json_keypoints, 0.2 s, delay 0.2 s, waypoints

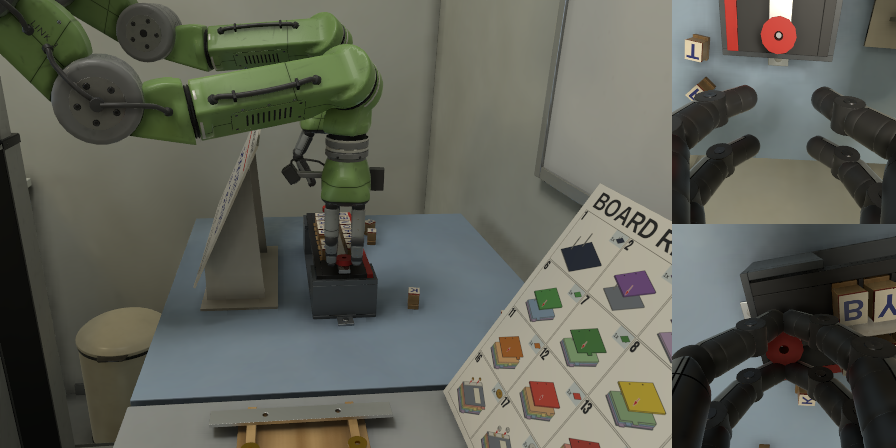R 475 -125 94, 0 0 -100, 14 99 0, 0, tips 19 -5 147, 18 6 147, -18 6 147, -18 -5 146. L 469 166 131, -1 0 -100, -100 -4 1, 33, tips 19 24 146, 18 -25 147, -18 -24 146, -18 24 147. Base. Camera 374 -883 434, 11 93 -36, 99 -11 2
{"right": {"points": [474.7, -125.3, 214.4, 473.3, -135.0, 94.4, 476.2, -115.2, 94.4], "thumb": [18.8, -5.5, 146.9], "index": [18.4, 5.6, 146.7], "middle": [-18.4, 5.9, 146.5], "ring": [-18.4, -5.3, 146.1]}, "left": {"points": [469.9, 165.4, 251.4, 442.5, 164.6, 131.6, 495.6, 166.6, 131.2], "thumb": [18.7, 24.4, 146.3], "index": [18.4, -24.9, 146.5], "middle": [-18.4, -24.2, 146.4], "ring": [-18.4, 24.2, 146.5]}, "base": [0.0, 0.0, 0.000]}

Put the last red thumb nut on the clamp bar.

{"right": {"points": [475.0, -124.8, 213.9, 466.2, -129.7, 94.0, 483.8, -120.2, 93.9], "thumb": [18.6, 3.0, 142.4], "index": [18.4, -7.4, 140.4], "middle": [-18.4, -7.8, 140.3], "ring": [-18.4, 7.3, 140.1]}, "left": {"points": [469.6, 165.3, 250.7, 442.1, 164.7, 130.9, 495.3, 166.6, 130.5], "thumb": [18.7, 24.4, 146.1], "index": [18.4, -25.5, 146.4], "middle": [-18.4, -24.3, 146.4], "ring": [-18.4, 23.3, 146.4]}}
